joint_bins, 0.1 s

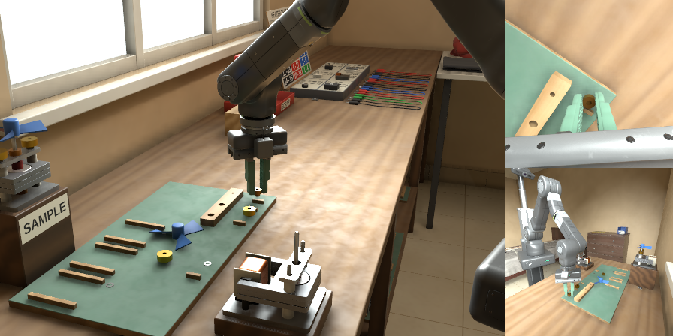R joints -7 59 72 0 49 37, 646 8 37, 0 0 -100, -50 -87 0, 17. Torso joints 491. Base. Camera -18 809 466, 61 -72 -35, -76 -65 0

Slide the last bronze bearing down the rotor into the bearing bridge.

124 120 137 128 128 125 0 128 128 128 128
